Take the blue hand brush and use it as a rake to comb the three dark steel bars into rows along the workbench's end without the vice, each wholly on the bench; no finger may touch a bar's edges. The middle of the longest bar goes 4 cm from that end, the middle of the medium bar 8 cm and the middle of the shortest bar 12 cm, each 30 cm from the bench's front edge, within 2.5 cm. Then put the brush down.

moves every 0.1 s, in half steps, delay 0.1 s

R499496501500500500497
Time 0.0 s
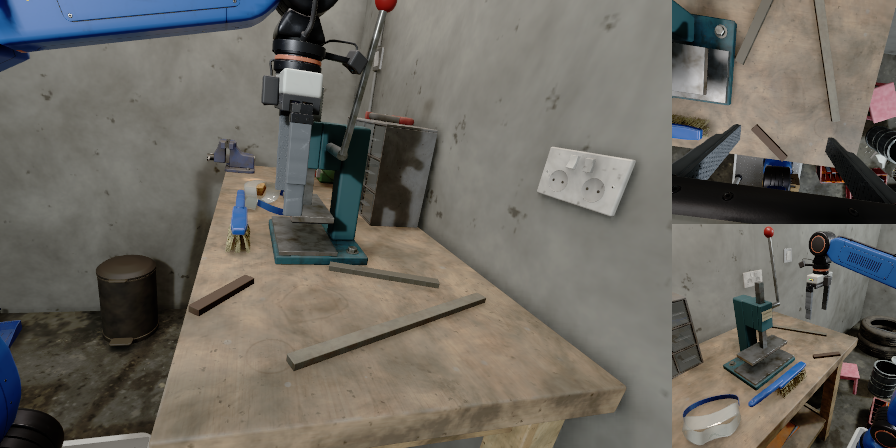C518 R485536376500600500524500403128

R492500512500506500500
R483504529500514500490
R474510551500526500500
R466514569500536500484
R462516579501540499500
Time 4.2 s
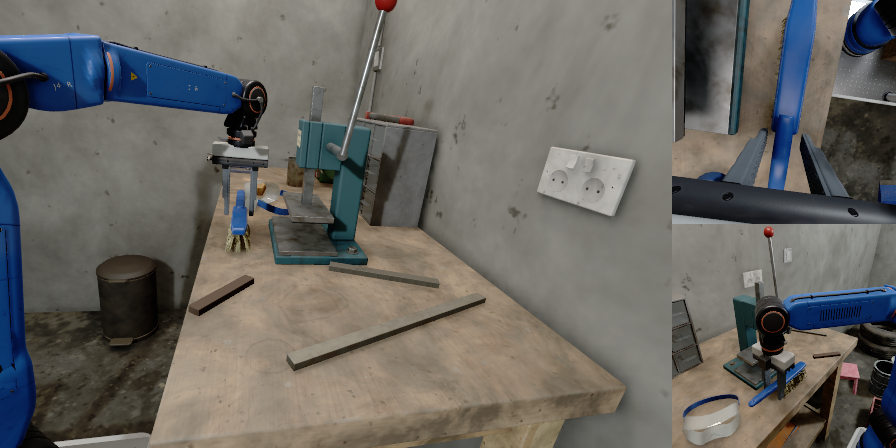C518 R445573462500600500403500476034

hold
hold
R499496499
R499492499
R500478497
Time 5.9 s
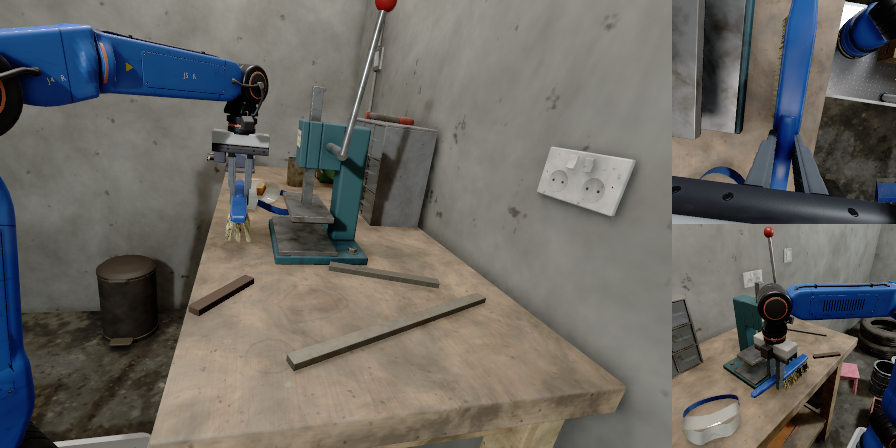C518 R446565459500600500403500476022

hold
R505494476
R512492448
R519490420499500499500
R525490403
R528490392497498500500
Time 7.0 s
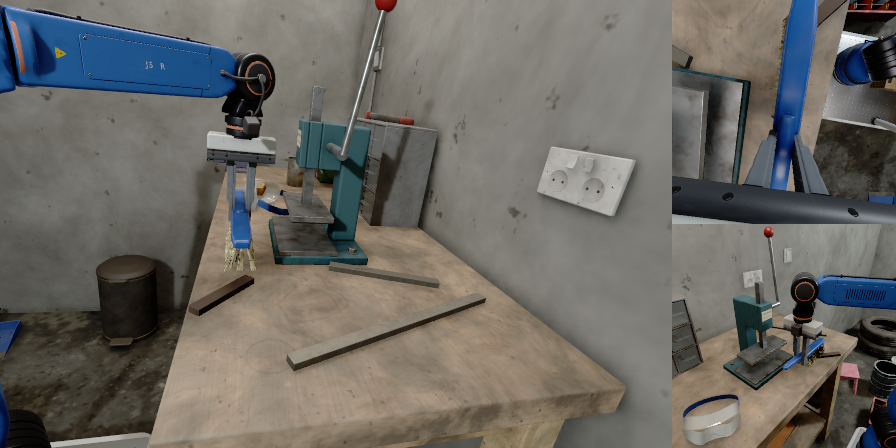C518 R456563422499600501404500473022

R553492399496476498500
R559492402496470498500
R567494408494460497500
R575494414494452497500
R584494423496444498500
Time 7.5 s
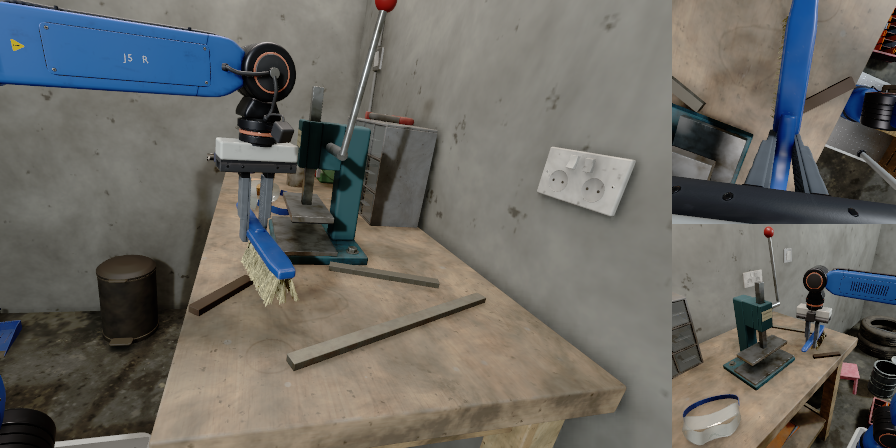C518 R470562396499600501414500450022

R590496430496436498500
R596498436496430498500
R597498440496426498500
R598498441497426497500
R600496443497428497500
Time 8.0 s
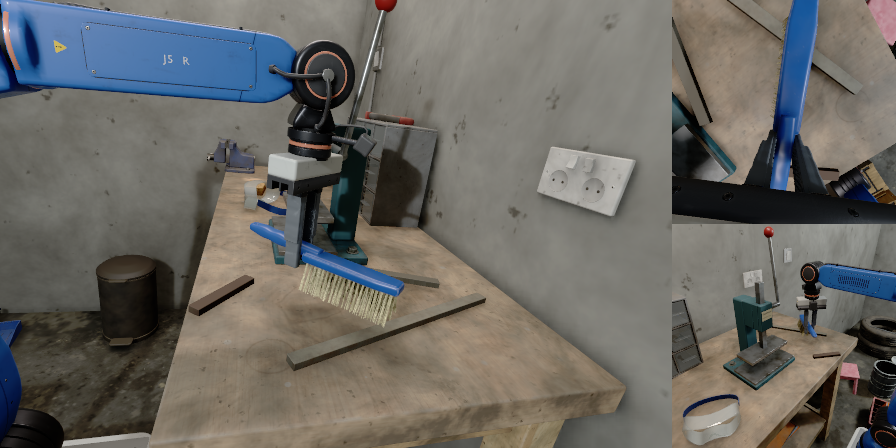C518 R493562378499600501456500410022

R600498449497430497500
R601500456497432497500
R602502466497438497500
R603502473497442497500
R601502483497446497500
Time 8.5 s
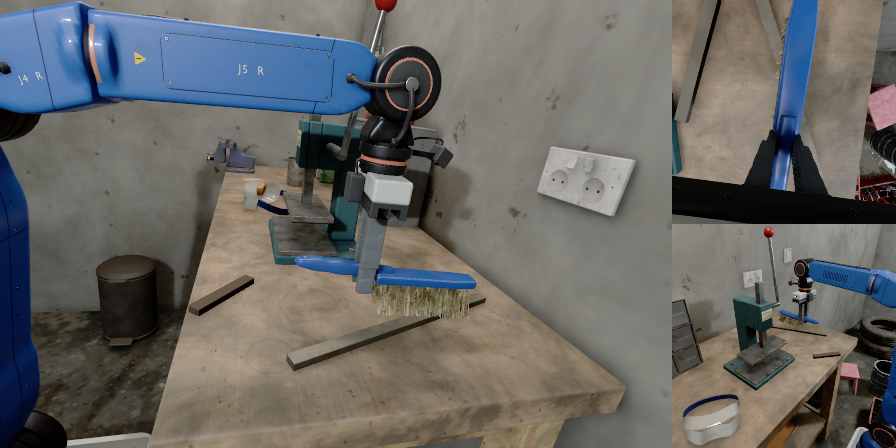C518 R519563365499600500517501402022

R599504490500450497500
R596504495500454497500
R595504499500458497500
R592504508499462499500
R586506510499466499500
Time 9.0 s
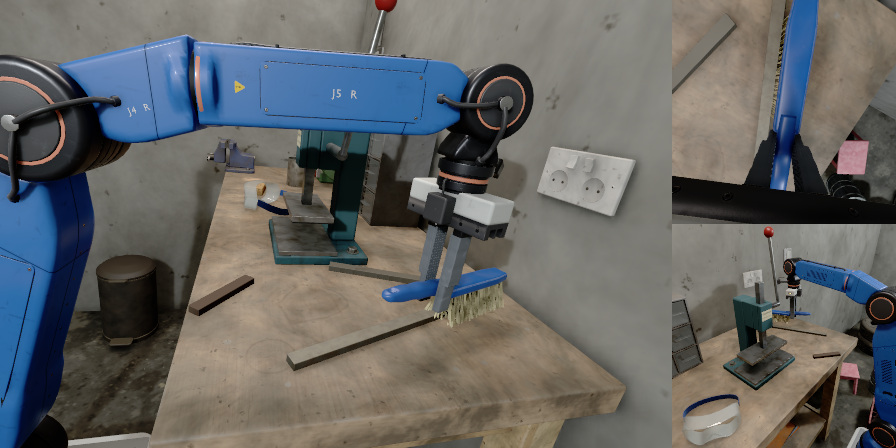C518 R546565362499600500559500419022

R569504510500474497500
R548500507500482497500
R524498505500490497500
hold
hold
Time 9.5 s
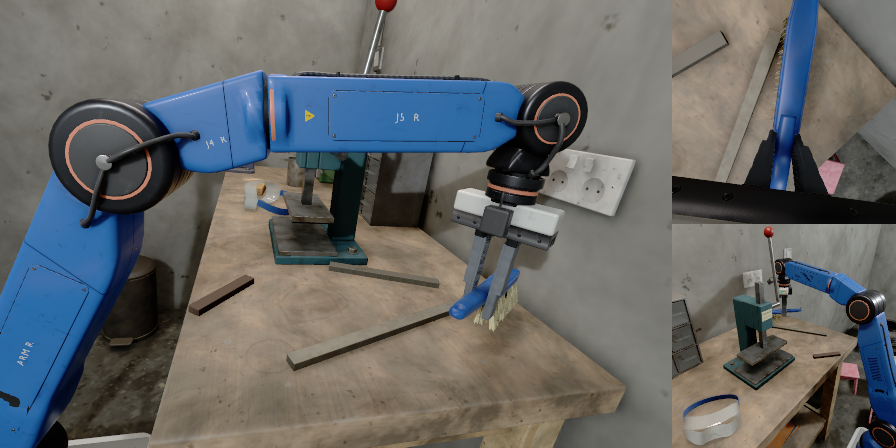C518 R562567364499600499575500434022

hold
R499494501501500499500
hold
R503498506
R512504516
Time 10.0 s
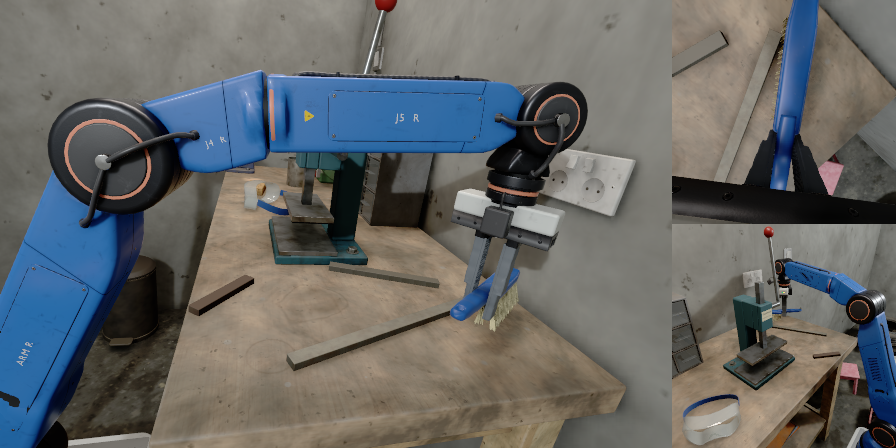C518 R562567364500600499575500434022

R515514519501500499500
R508520514
R497516511
R488506517
R484498523
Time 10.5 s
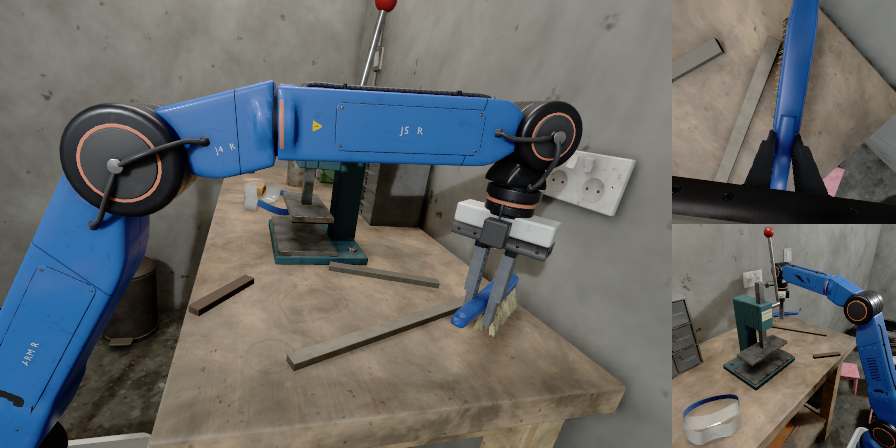C518 R564572367500600500575500434022

R482494525
R478494515
R470494497503500500500
R465494483
R461492476
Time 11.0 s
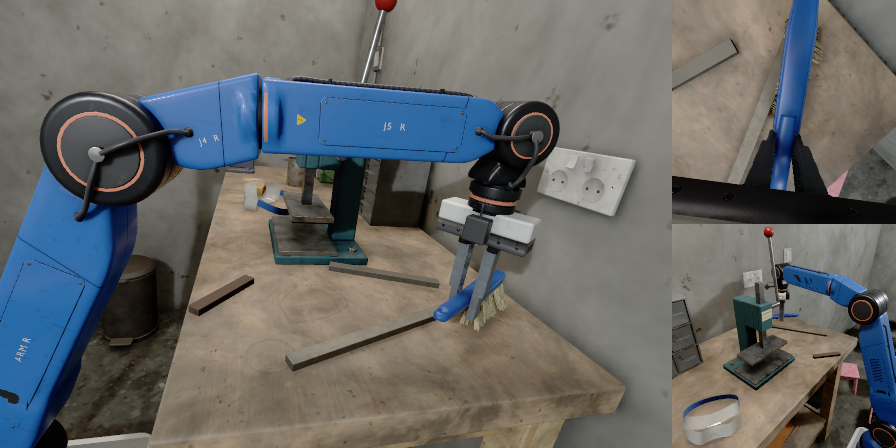C518 R559572370500600500575500433022

R458492476
R457492474
R461494476
R468494480
R479496489
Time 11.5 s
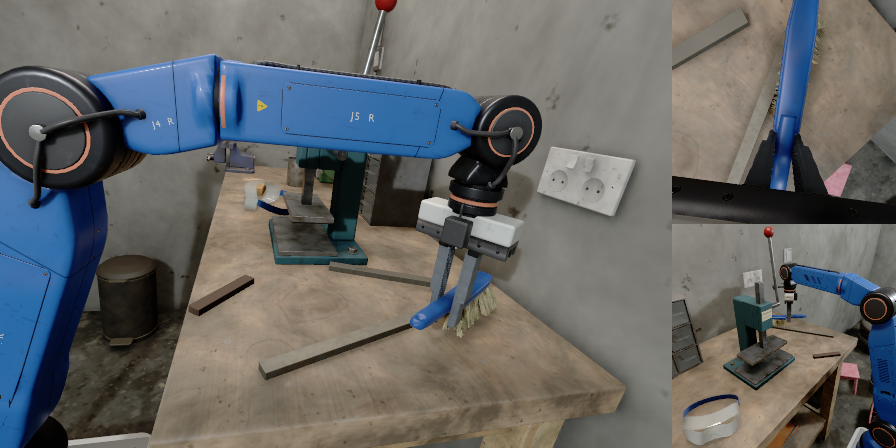C518 R549572363500600501574500433022

R487494495
R499488493
R511476482
R509474481501492499500
R493478490501478499500
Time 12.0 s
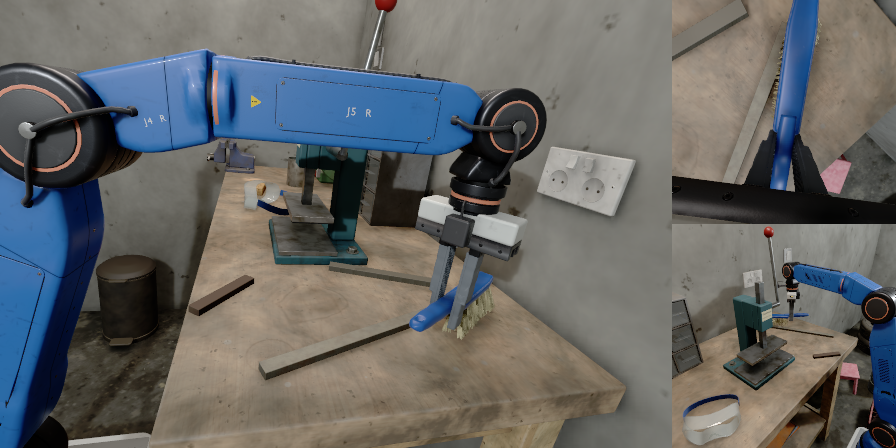C518 R549570360500600500575500434022

R476484501503460497500
R463486504504442496500
R456484505506432495500
R453486505507428496500
R452490507507428499500
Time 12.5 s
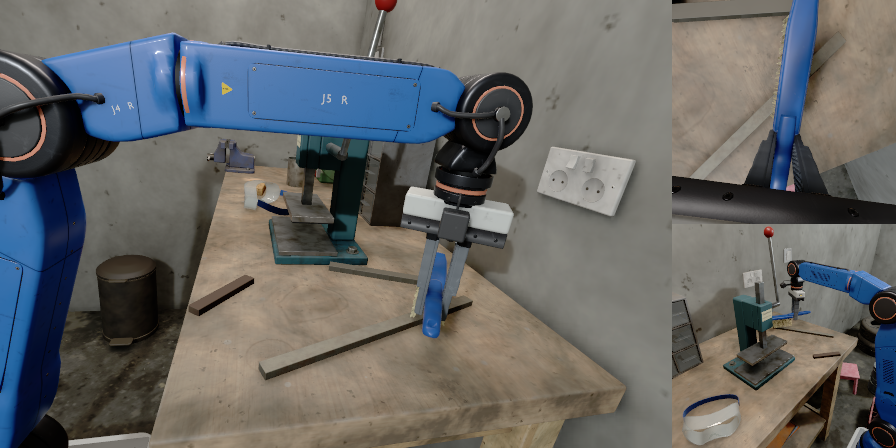C518 R541567360501600504597500475022

R452494504508426500500
R452496504508428500500
R452496504507430502500
R457498504506440503500
R469498504504456502500
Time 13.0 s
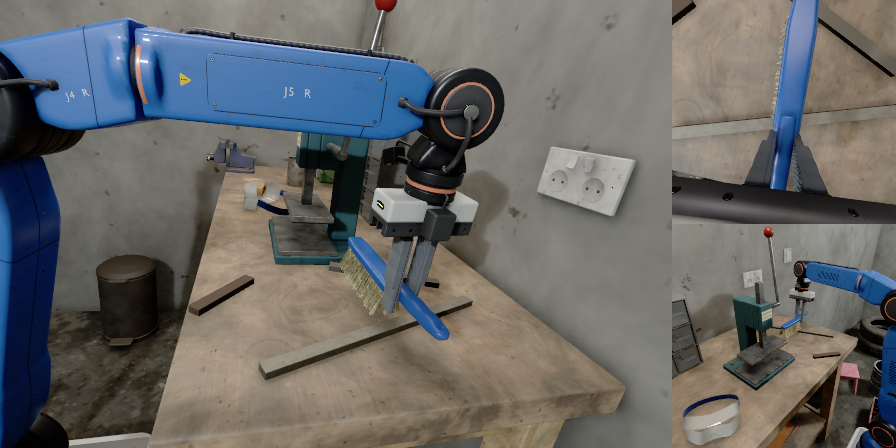C518 R529567361496599510592500540022

R480498502504474502500
hold
R496496501501498501500
hold
R499494501
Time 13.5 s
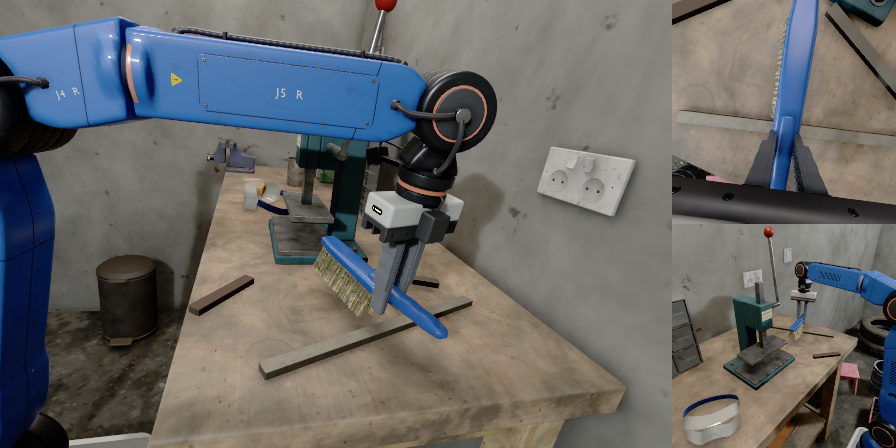C518 R526568361494599511584499555022

hold
hold
R498494504
hold
hold
hold
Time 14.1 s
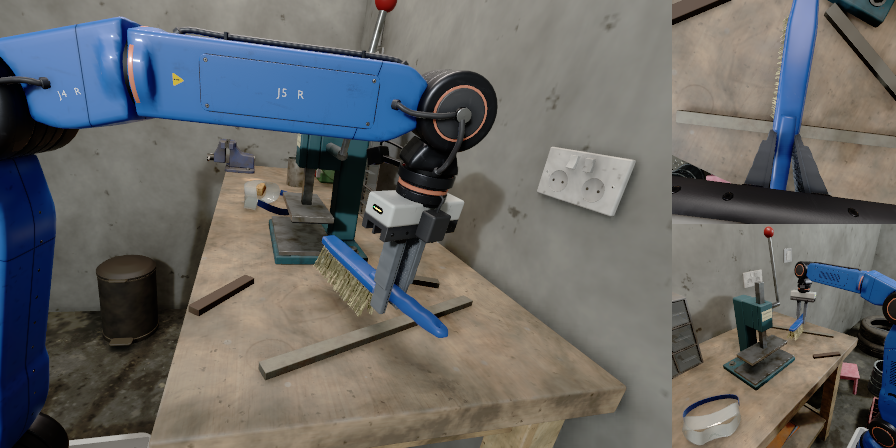C518 R526567361494599510584500554022

R508490500500514500500
R521488499497530500500
R535488500497550500500
R544488500496562498500
R548488499494570500500
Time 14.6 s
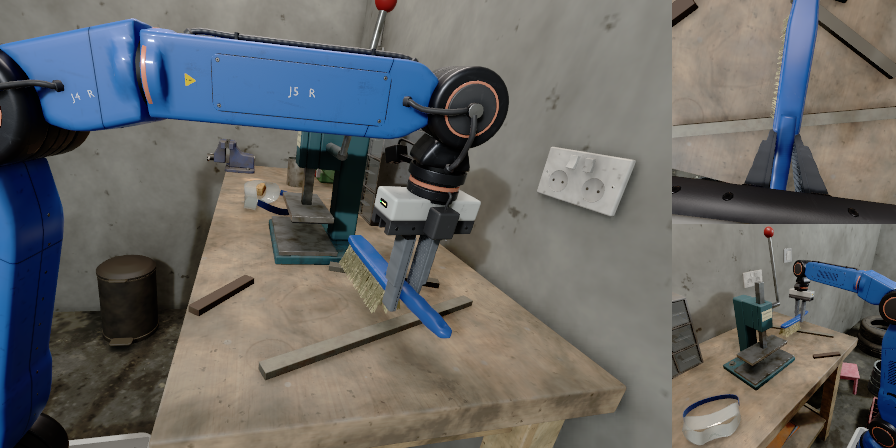C518 R532566361497599510595500530022

R550490498494572500500
R550494498494574500500
R550496498493574501500
R548498499493570501500
R543502499496566501500
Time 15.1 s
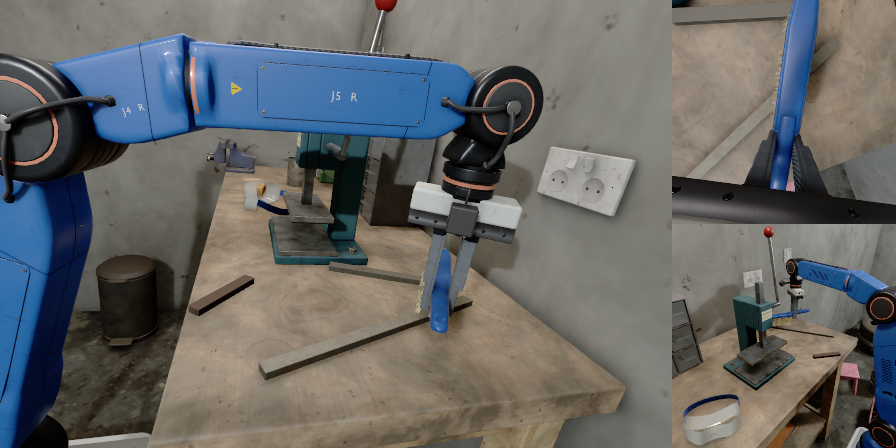C518 R546565360500600503593501464022

R533500500496552501500
R524500502499536501500
R522506509500518500500
R521510514
R515518513
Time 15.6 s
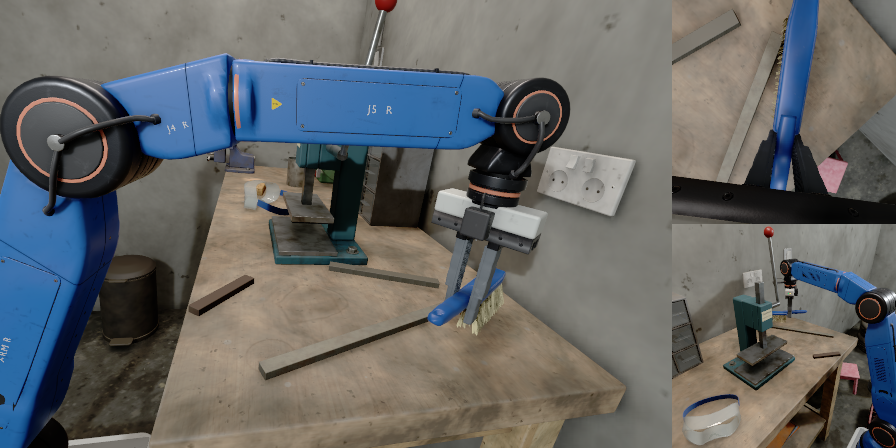C518 R554568360499600500575501434022

R505520509
R492512512
R484500521
R481492526
R481494523
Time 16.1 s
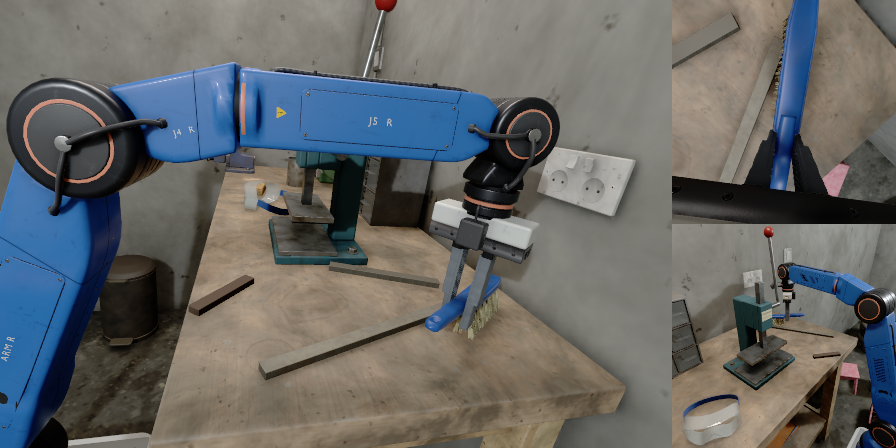C518 R554572364499600500575500434022

R477496508
R472494490501500499500
R471494483
R475494485
R485494492
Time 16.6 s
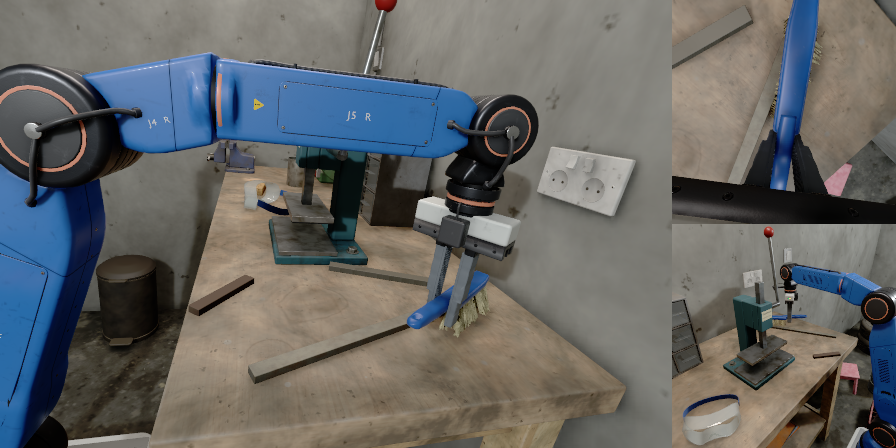C518 R548572364500600501575500434022

R493492495
R505482487
R511472479500496500500
R501474483501484499500
R485482495503470497500
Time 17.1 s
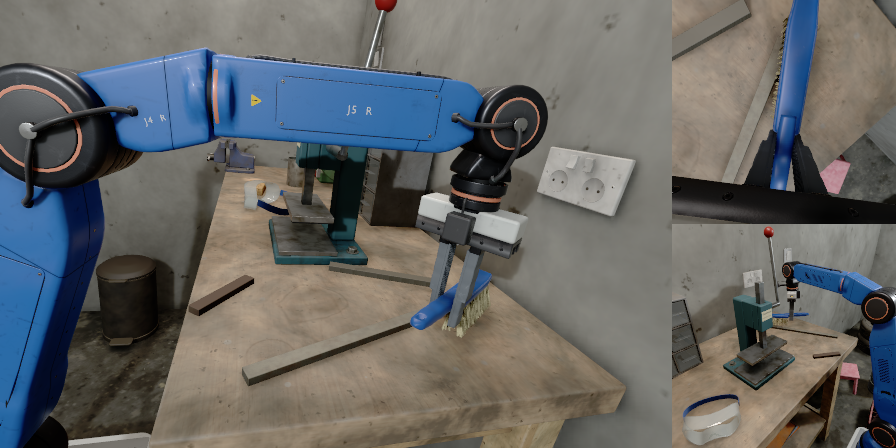C518 R549569360500600500577501436022

R469486502504452496500
R460486504504438496500
R455486504507430496500
R452486507509426497500
R452492507507426499500
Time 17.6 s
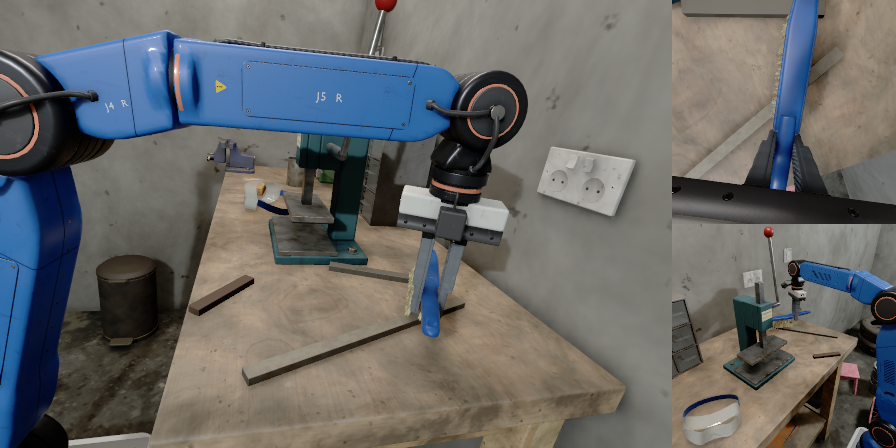C518 R540567360501600505598500482022

R450494505506428500500
R452496504507430502500
R455498504507434502500
R465500503507448502500
R473498503504464502500
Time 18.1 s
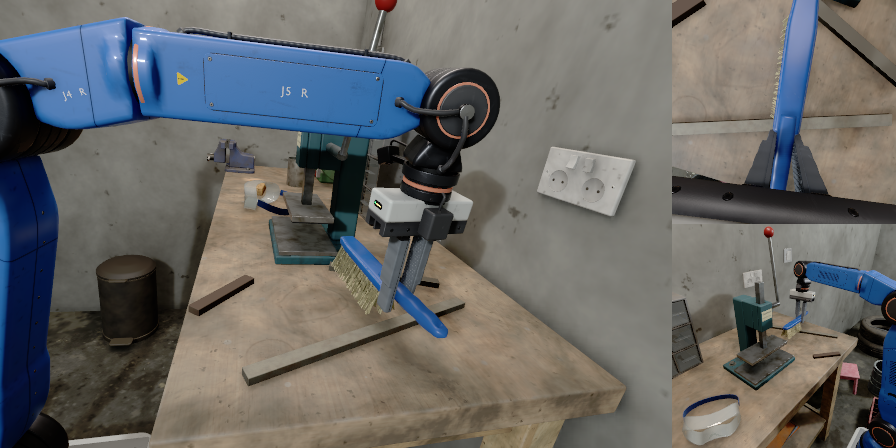C518 R528567361496599510589500545022

R484496501503480503500
hold
hold
hold
R498504504
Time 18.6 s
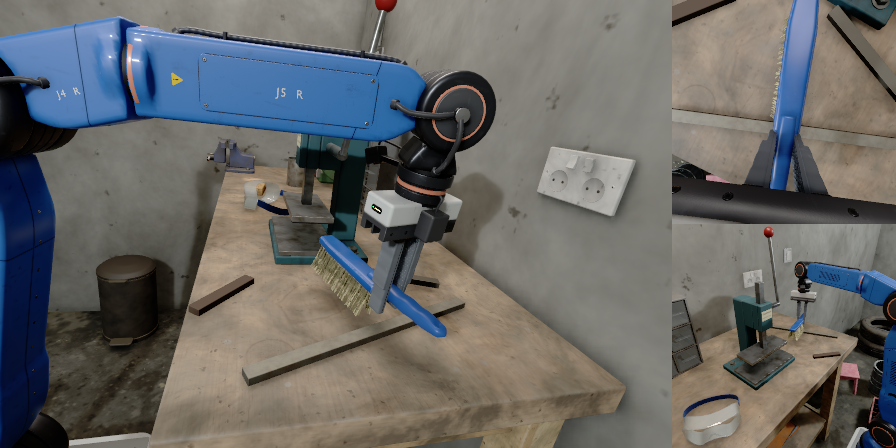C518 R526567361493599510583500556022

R498516504
R498520504
R500516500
R509508489500502500500
R518500472500508500500
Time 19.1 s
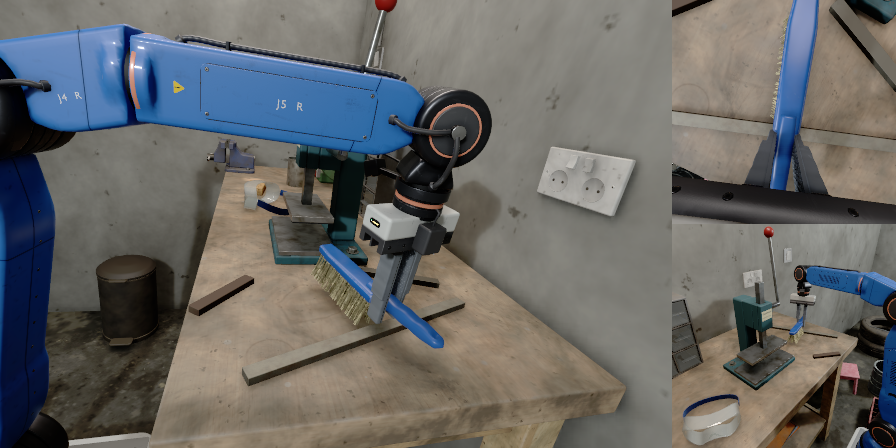C518 R526572361493599510583500555022

R521496461501514501500
R520494457501520501500
R520496454500522500500
R517494454499522499500
R516494452499522499500
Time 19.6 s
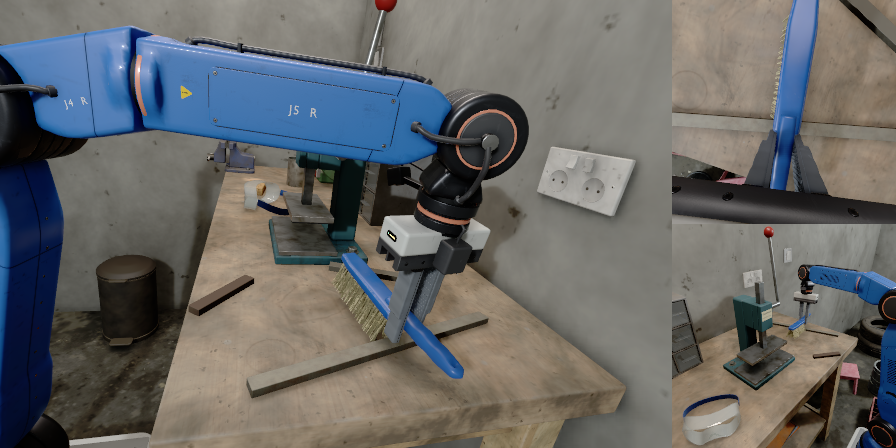C518 R532573351494599512591500542022

R513494452499522499500
R512496454500522500500
R509496456500520500500
R507496463499512501500
R505494473
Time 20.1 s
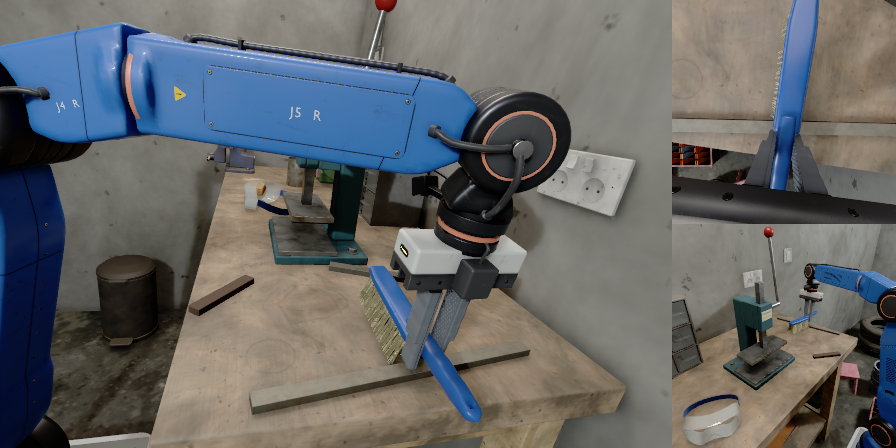C518 R535573339497599513597500524022

R502494487
R497492497
R495482507
R495472515
R495468530501504499500
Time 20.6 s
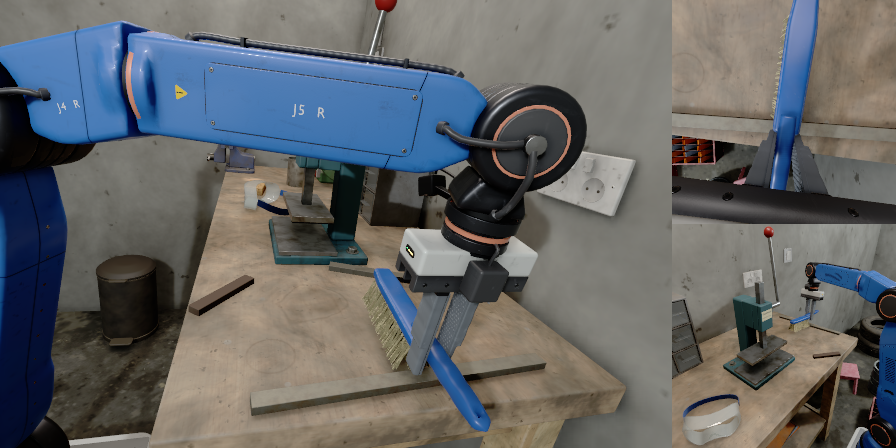C518 R536571337497599511597501523022

R495472545501506499500
R496474569503510500500
R497478590503512500500
R495484600503514500500
R495488606503514500500
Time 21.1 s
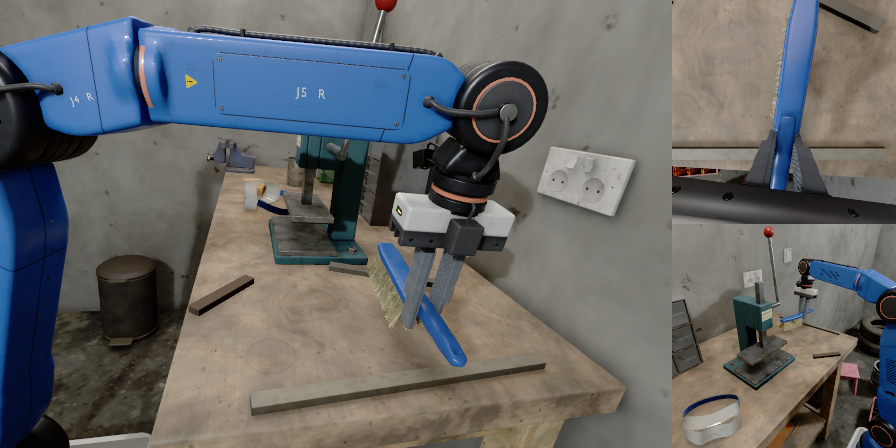C518 R535565353498599512599500515022

R494492609503514500500
R494492609503514500500
R494492609503514500500
R494492609503514500500
R494492609503514500500
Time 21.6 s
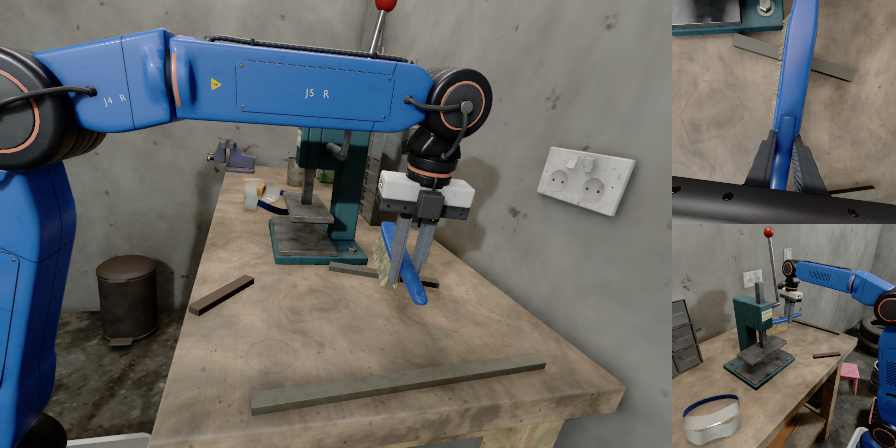C518 R535564381500599511600500502022

R496492607503514500500
R496498602503514500500
R495504595503512500500
R497510573503508500500
R498512551503506500500
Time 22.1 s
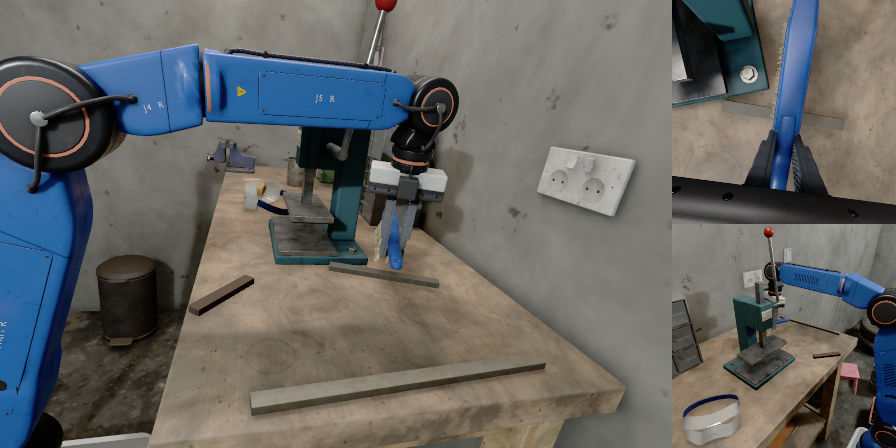C518 R534565407501599511599500490022

R498506524
R497498508
hold
hold
R497494500501500499500
R496494498501502499500
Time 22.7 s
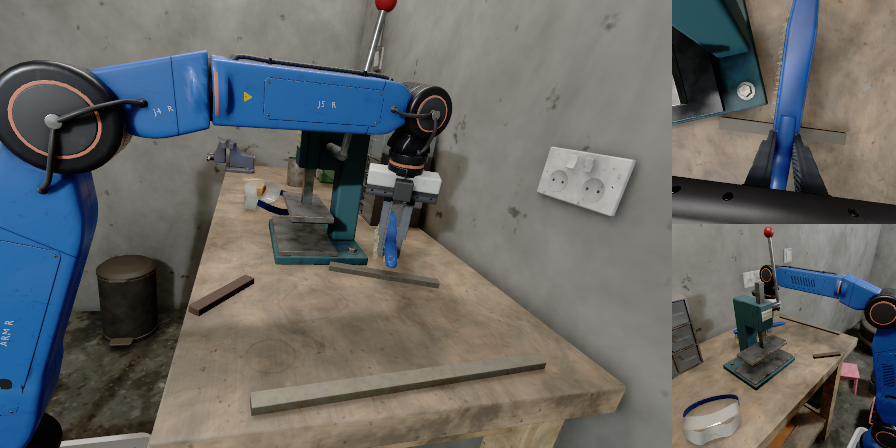C518 R534567411501599512599501488022

R495488488501512499500
R491480476501526499500
R486476458501542499500
R482478446500554500500
R480482434501562501500
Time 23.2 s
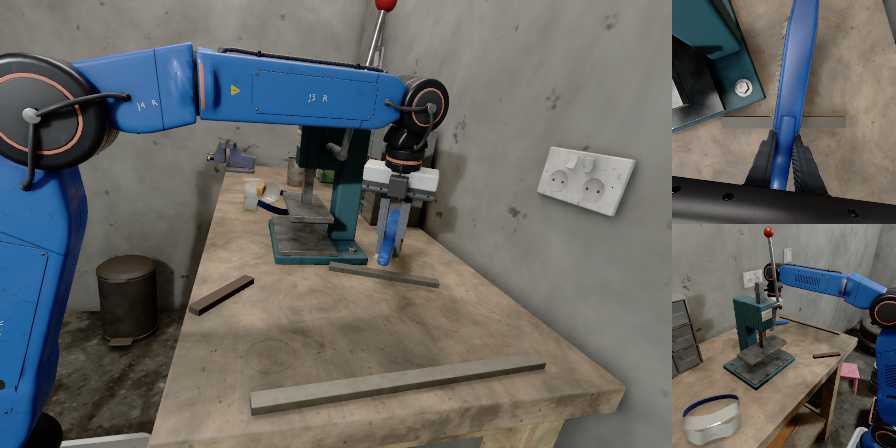C518 R533565406504599512595500470022

R479488430503568500500
R477492428500570500500
R477494428500570500500
R476494427500570500500
R476494427499570499500
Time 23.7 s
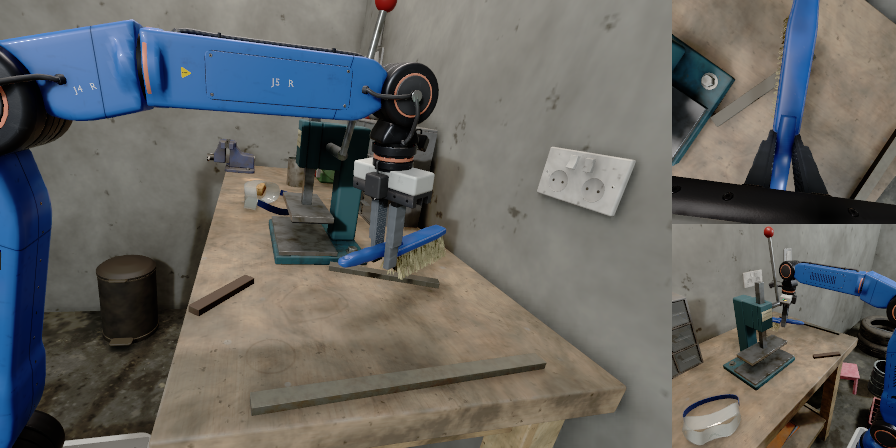C518 R528563388509599508560501420022

R476496427499570499500
R477494428500570500500
R476494427500570500500
R476494427499570499500
R476494427499570499500
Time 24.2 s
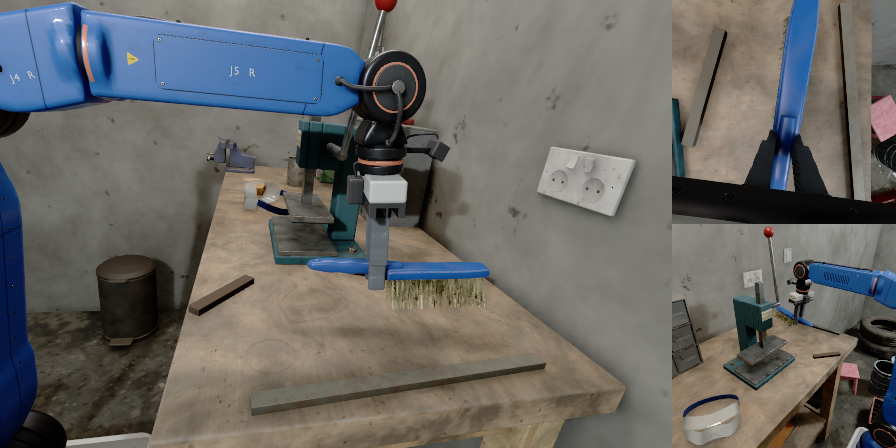C518 R522563369511599501499501400022

R476494427499570499500
R474494428500570500500
R473494427500570500500
R473496427497570500500
R474498428497568500500
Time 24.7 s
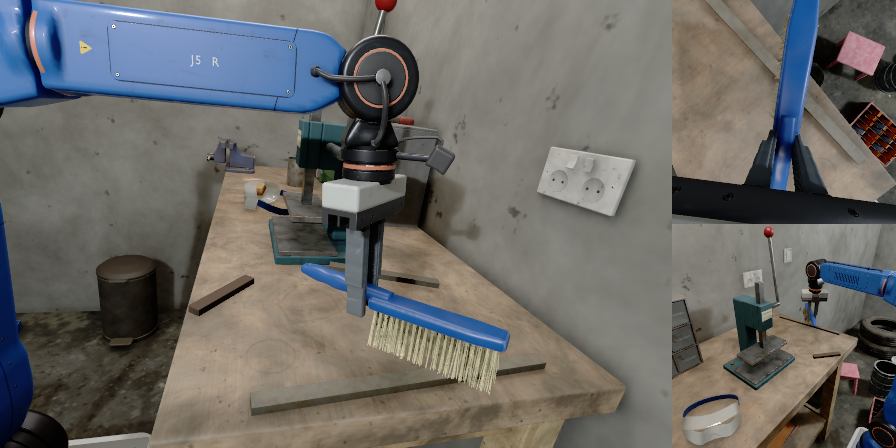C518 R515563349509599494439501421022

R477504434497564500500
R478510441497556500500
R482512457497542500500
R488512473497528500500
R495516486497516500500
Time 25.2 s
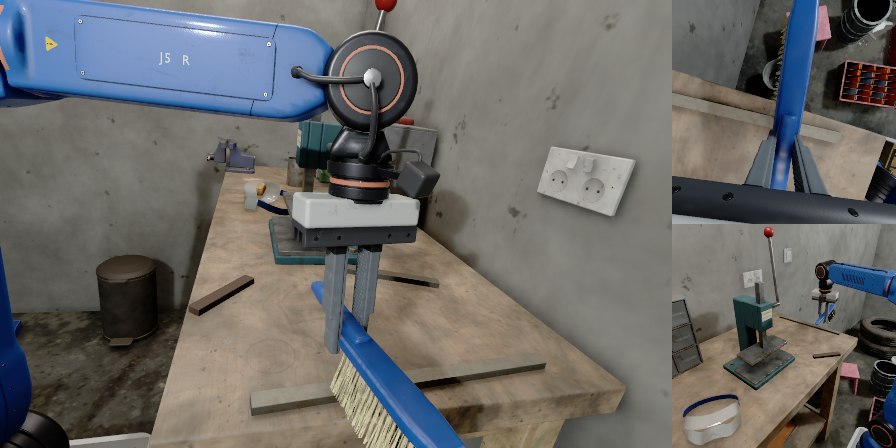C518 R510566333504599490407500464022

R496518496
R497518500
R498516504
R495508515
R491498525499502499500
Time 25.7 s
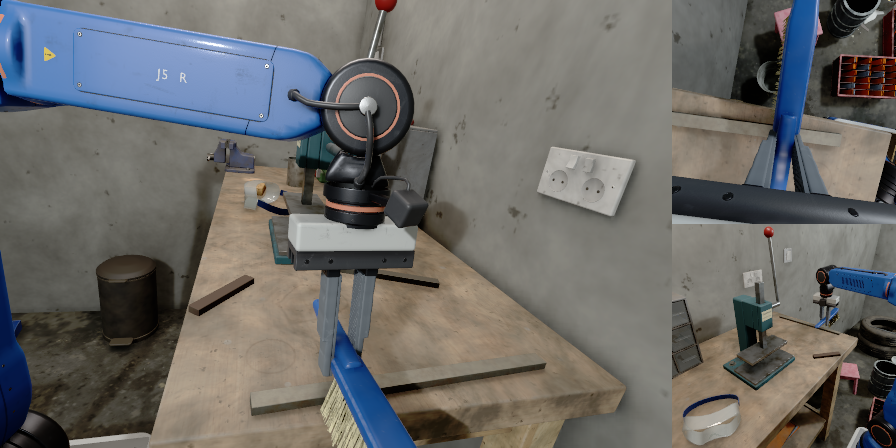C518 R509572331503599489404500471022

R489494526499506499500
R492496521499506499500
R495496515500504500500
hold
hold
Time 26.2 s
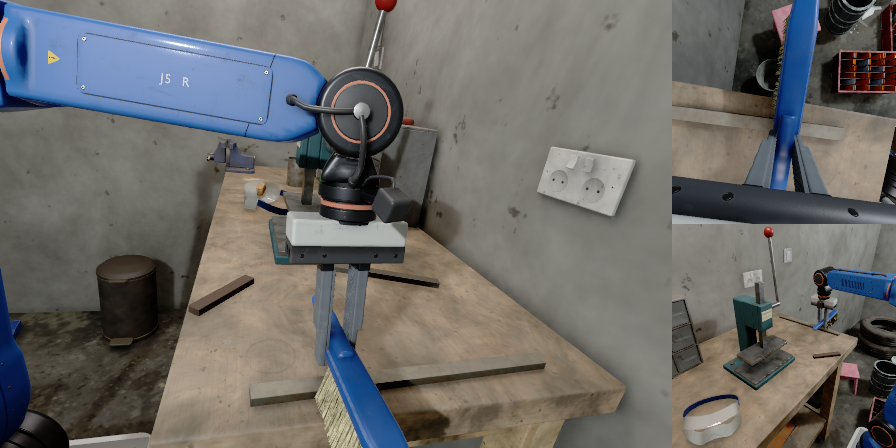C518 R508573337503599488403500474022

hold
R499482496
R502472493500498500500
R504470504499488499500
R508476523497474500500
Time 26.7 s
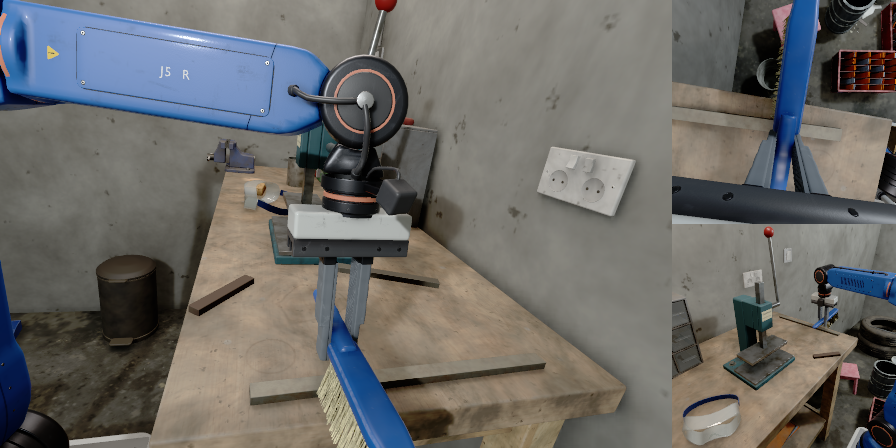C518 R508570336503599489404500473022

R511476541497458500500
R518478554500444500500
R522480565499434499500
R523488569499430499500
R523492569500430500500
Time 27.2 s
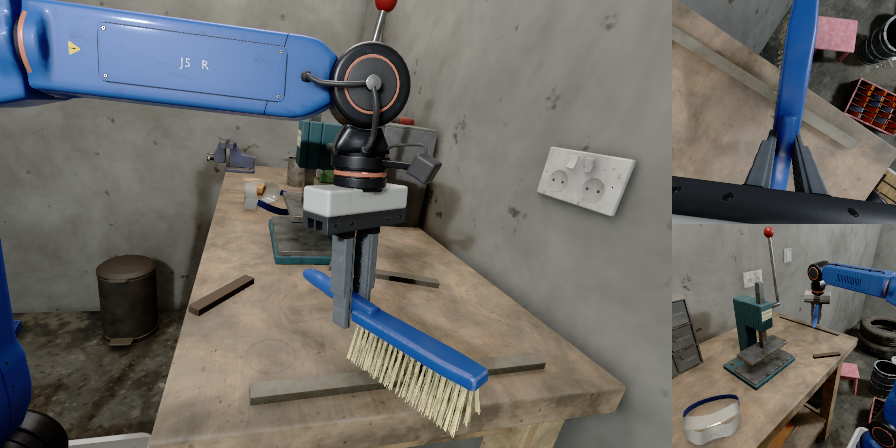C518 R513565349508599491427500432022

R523492569500430500500
R521492570500430500500
R521494570501428499500
R523494572501428499500
R523494572501430499500
